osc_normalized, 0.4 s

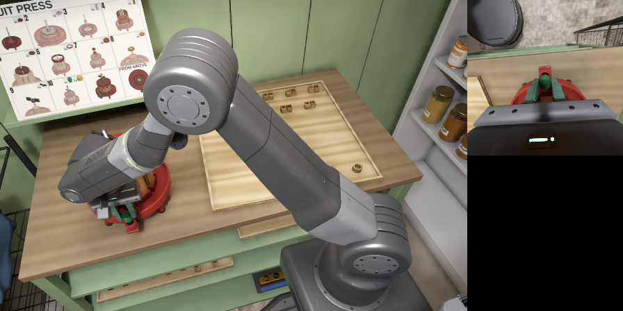R 353 477 108, 0 0 -100, 2 100 0, 24. Base. Camera -163 300 833, 64 -14 -75, -27 -96 -5

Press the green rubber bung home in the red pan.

[-0.003, -0.002, -0.062, 0.000, 0.000, 0.000, 0.99, 0.000, 0.000, 0.000]
